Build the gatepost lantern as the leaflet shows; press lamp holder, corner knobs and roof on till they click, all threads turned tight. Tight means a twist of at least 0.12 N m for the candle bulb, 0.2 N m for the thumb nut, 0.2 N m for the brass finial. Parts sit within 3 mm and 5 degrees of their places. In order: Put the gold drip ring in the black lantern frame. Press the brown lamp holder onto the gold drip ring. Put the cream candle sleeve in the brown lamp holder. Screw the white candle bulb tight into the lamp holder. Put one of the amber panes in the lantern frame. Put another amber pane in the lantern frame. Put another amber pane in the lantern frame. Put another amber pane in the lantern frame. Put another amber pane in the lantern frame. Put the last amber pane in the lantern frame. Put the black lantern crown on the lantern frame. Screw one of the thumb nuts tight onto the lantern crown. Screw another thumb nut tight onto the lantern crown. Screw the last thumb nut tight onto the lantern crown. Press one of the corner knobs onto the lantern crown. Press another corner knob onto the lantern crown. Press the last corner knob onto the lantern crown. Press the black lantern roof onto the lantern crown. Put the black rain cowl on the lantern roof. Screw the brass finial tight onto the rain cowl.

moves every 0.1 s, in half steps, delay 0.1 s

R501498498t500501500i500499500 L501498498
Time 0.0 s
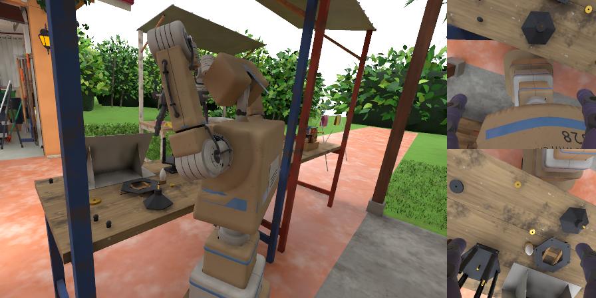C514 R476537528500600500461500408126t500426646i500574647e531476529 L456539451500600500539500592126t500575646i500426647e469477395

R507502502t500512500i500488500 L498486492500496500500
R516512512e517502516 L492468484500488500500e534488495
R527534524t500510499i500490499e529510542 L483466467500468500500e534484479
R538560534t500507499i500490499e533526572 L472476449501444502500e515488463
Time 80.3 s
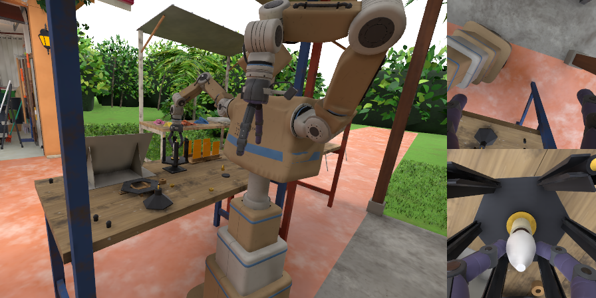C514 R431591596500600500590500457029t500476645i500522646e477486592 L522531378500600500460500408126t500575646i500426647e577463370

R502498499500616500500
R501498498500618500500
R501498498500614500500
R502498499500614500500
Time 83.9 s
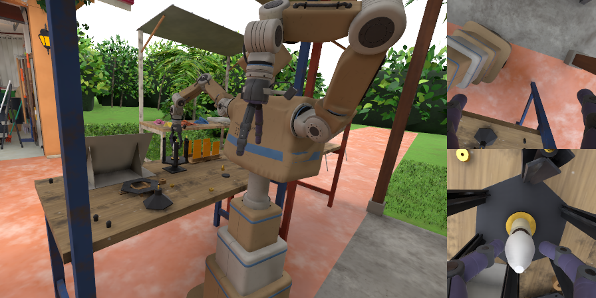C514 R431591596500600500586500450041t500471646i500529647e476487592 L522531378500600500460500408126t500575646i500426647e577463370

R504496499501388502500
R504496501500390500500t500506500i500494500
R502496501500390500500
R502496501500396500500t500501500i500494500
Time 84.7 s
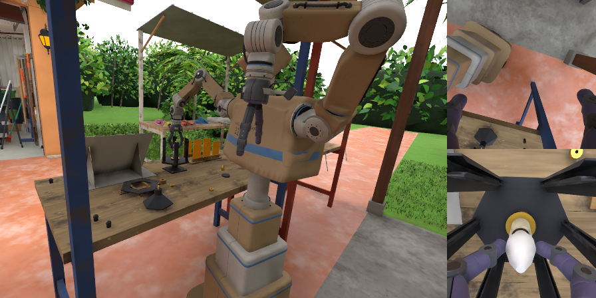C514 R431591596500600500570500571031t500475646i500523646e472481585 L522531378500600500460500408126t500575646i500426647e577463370

R504496499500508500500i500460478
R504500499500546500500t500530486
R504504499501586502500
R504508499500604500500t500529487
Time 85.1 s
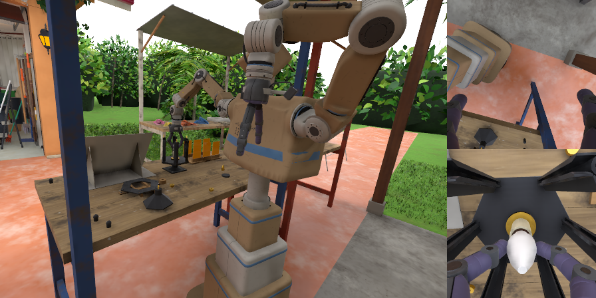C514 R431591596500600500580500560028t500478645i500522646e473482586 L522531378500600500460500408126t500575646i500426647e577463370

R504512499500608500500
R504516499500610500500
R506518498500612500500
R504518499498612499500
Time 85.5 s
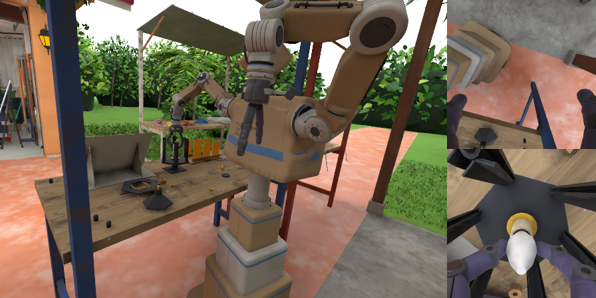C514 R431592596499600500599501487028t500477645i500522645e475486591 L522531378500600500460500408126t500575646i500426647e577462370

R504518499498612499500
R503518497498610499500
R503518497499608498500
R503518497499612498500
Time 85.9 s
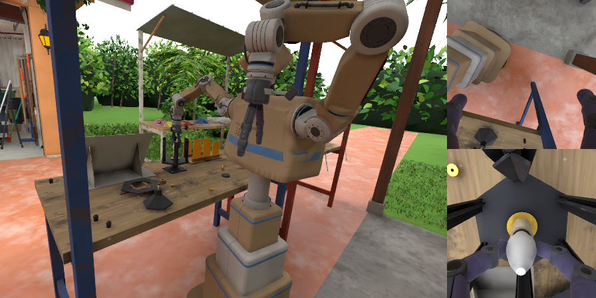C514 R431592596499600500558501418028t500477645i500522645e477490595 L522531377500600500460500408126t500575646i500426647e576463370

R501518498498610499500
R502518499498608499500
R502518499498610499500
R502518499498610501500
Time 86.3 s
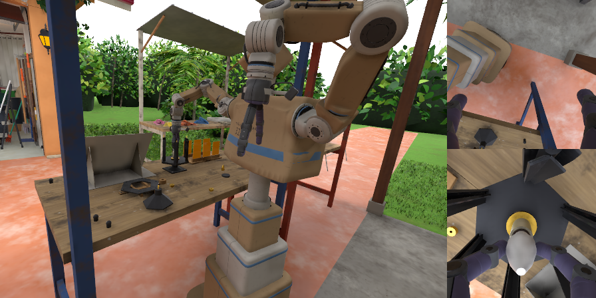C514 R431592596499600501479501402028t500477645i500522645e478495597 L522531377500600500460500408126t500575646i500426647e576463370

R502518499498610501500
R500518500498610499500
R500518500498604499500
R500518500498566501500
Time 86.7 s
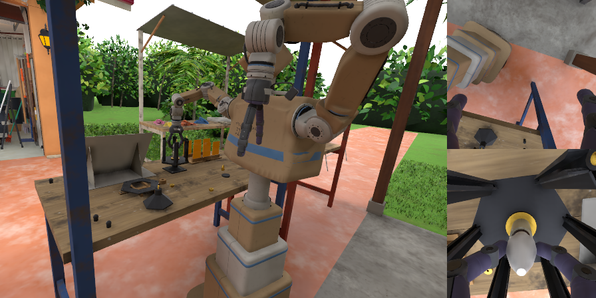C514 R431592595500600501415500448028t500477645i500522645e479499599 L522531377500600500460500408126t500575646i500426647e576463370

hold
hold
hold
R502508501
R502500501t500523491i500469487
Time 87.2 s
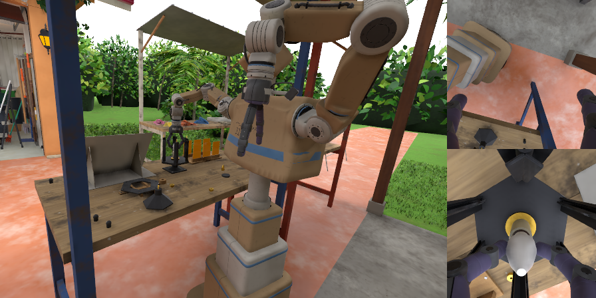C514 R431592595499600500403499474027t500477645i500522645e480500599 L522531377500600500460500408126t500575646i500426647e576463370

R501500502t500508498i500488497
R502500499500502500500t500499500i500501500
Rt500497500i500503500
hold
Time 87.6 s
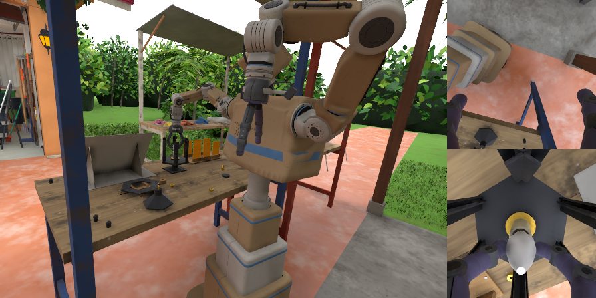C514 R431592596500600500403500475030t500476646i500523645e480499599 L522531378500600500460500408126t500575646i500426647e576463370

Rt500498500
R502492499
R504470499
R504444499i500502500e507472494
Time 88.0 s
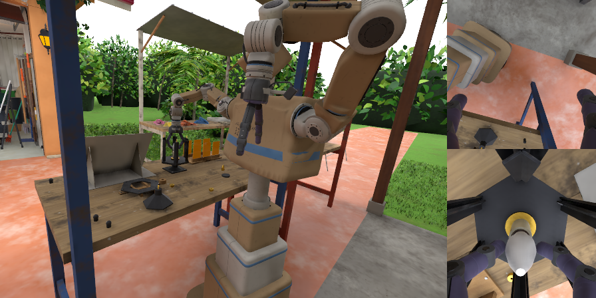C514 R430592596500600500403500475035t500473646i500525645e480499599 L522531378500600500460500408126t500575646i500426647e577463370

R504418499t500499500i500503501e508446483
R504402501t500505500i500496501e510432475
R508406506500494500500t500502500i500497500e511434472
R512420515500486500500t500512497i500483495e514444474
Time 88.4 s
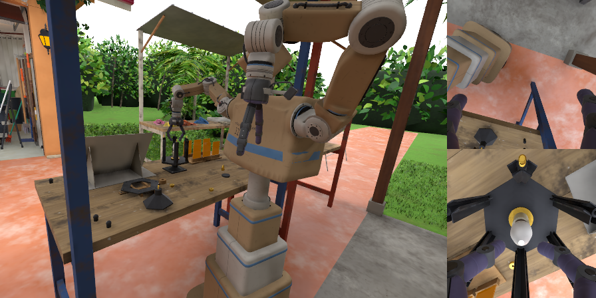C514 R431577596500600500403500475036t500473646i500526646e483489596 L522531378500600500460500408126t500575646i500426647e577463370

R526444537499464498500t500504500i500496500e520458482
R538464558499440498500t500503501i500498502e526468489
R548482572500422500500t500501502i500501503e528476495
R554494579500412500500t500508498i500487496e526482495
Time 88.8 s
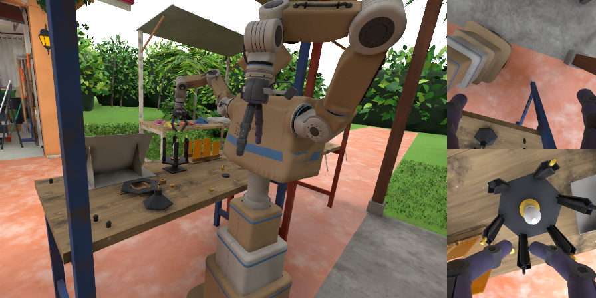C514 R435564603500600500413500451021t500480645i500518646e488479593 L522531378500600500460500408126t500575646i500426647e577462370

R554502581500406500500t500502500i500499500e517486495
R557508582502404499500
R554512579502406499500
R551516578502406499500
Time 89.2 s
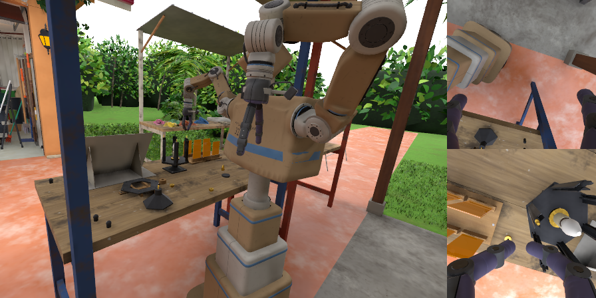C514 R446565621500600499463499407014t500484645i500515646e492476592 L522531378500600500460500408126t500575646i500426647e577463370

R551524578502404499500
R550532574502406501500
R543540561502414501500
R533548547502426499500
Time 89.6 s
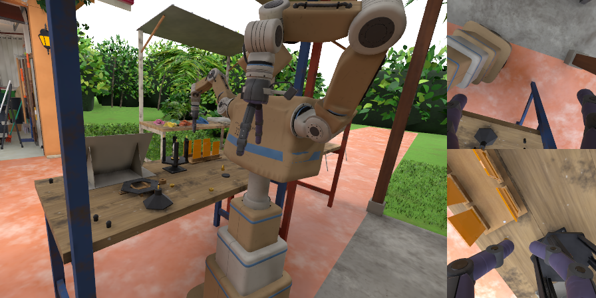C514 R456571638500600499533499405017t500483646i500517647e491479594 L522531378500600500460500408126t500575646i500426647e577463370

R523554531502444499500
R515556519502462501500
R509546510502480501500
R505532503
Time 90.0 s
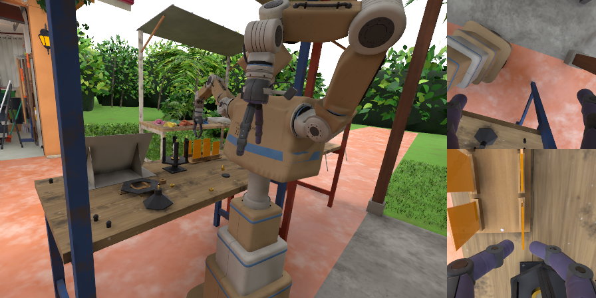C514 R461582646500600499569499428017t500483646i500517647e489486598 L522531378500600500460500408126t500575646i500426647e577463370

R504514499
hold
R502498499
R502498499
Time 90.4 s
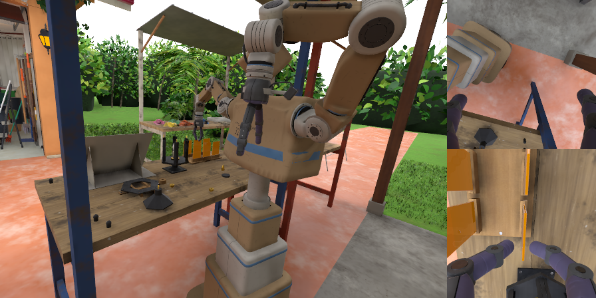C514 R461587647500600500572500430017t500483646i500517647e489489599 L522531378500600500460500408126t500575646i500426647e577463370

R504500499
R505514495
R504532493
R503542495
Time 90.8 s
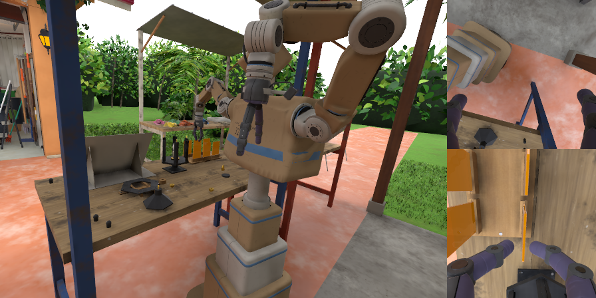C514 R462588646500600500572500430017t500483646i500517647e489490600 L522531378500600500460500408126t500575646i500426647e576463370

R503542497
R504534499
R502522499
R502508499
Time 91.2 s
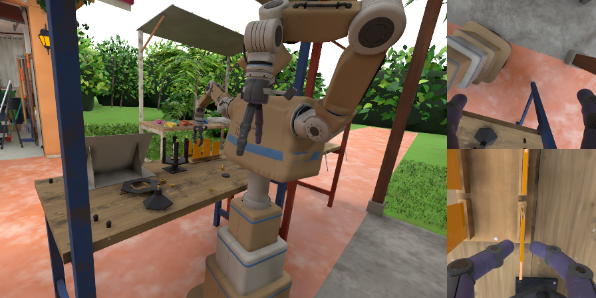C514 R462598646500600500572500430017t500483646i500517647e488495602 L522531378500600500460500408126t500575646i500426647e576463370

hold
hold
hold
Rt500504500i500495500
hold
